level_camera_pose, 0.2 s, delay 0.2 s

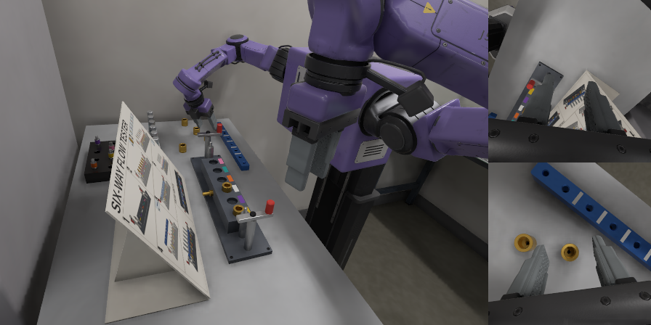R -102 463 1010, 30 87 38, 91 -15 -39, 58. L 108 204 317, 0 100 0, -73 0 -68, 41. Base. Camera 534, 5 53 85, 100 -10 0
R474616503530587538591485461058 L527551329500600500427500432041 B500500500

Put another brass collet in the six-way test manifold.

R475617503515596526599487492058
